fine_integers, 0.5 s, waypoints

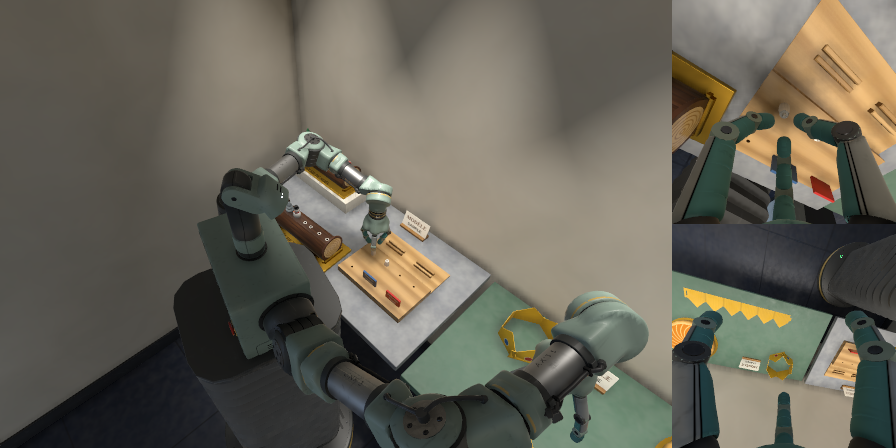R 387 -507 467, 0 0 -100, 0 100 0, 142, tips 0 -82 147, 71 41 147, -71 41 147. L 485 191 93, -1 0 -100, 99 -12 -1, 26, tips 0 21 147, 18 -10 147, -18 -10 147. Base. Camera -54 -579 1193, 30 61 -73, 89 -45 -1
38744,-50677,46666,-25,-31403,-30,14210,0,-8182,14668,7069,4080,14675,-7070,4080,14674,48495,19126,9294,-23422,-20835,15,2614,0,2128,14676,1830,-1049,14689,-1808,-1035,14727,0,0,0

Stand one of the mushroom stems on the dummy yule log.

38694,-50611,46714,-26,-31406,-36,14210,0,-8180,14669,7068,4079,14675,-7068,4079,14675,48512,19386,6349,-23154,-21189,-21,2592,0,2124,14680,1820,-1047,14694,-1795,-1033,14731,-3,-1,-2
